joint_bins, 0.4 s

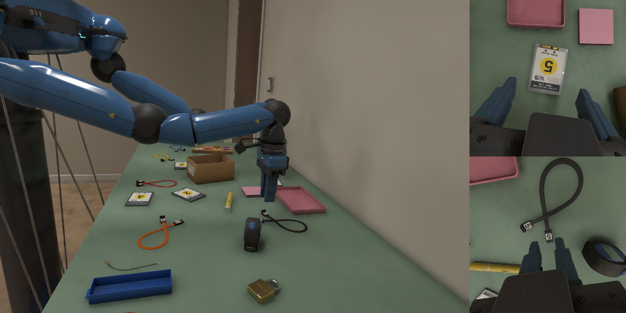R joints -22 62 40 0 -103 -3, 682 33 82, -2 -1 -100, 44 -90 0, 23. L joints 27 53 54 29 -111 -92, 664 404 87, 12 -45 -88, -96 -26 0, 88. Torso joints 568. Base. Camera 728 -692 384, -19 95 -26, 98 21 5

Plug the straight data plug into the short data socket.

128 127 131 128 126 128 61 128 128 130 128 126 129 239 110 128 128 128
